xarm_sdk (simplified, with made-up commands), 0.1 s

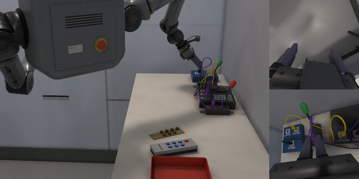R 159 -811 923, -30 -60 -74, -78 60 -18, 15. L 532 -55 900, 0 0 -100, 0 -100 0, 94. Base. Camera -1034 486 1416, 76 -55 -35, -59 -81 -1
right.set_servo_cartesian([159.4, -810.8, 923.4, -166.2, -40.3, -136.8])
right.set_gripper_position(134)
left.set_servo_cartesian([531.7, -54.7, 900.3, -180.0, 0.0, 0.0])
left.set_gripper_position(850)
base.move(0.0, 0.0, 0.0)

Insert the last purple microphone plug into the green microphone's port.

right.set_servo_cartesian([161.9, -832.6, 901.7, -171.8, -47.3, -130.7])
right.set_gripper_position(71)
left.set_servo_cartesian([531.6, -54.6, 900.3, -180.0, 0.0, 0.0])
base.move(-0.1, 0.1, 0.0)
